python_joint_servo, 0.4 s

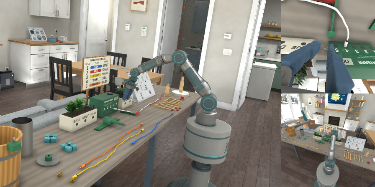R joints -11 36 86 0 40 21, 702 135 121, 29 6 -96, 16 98 11, 24. Torso joints 57. Base. Camera -354 2008 743, 42 -87 -25, -88 -46 11
arm.servo_j([-0.196, 0.630, 1.505, 0.007, 0.707, 0.364])
arm.gripper.move(0.024)
torso.move(0.057)
base.move(0.000, 0.000, 0.000)

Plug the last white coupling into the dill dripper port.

arm.servo_j([-0.034, 0.456, 1.814, -0.016, 0.281, 0.482])
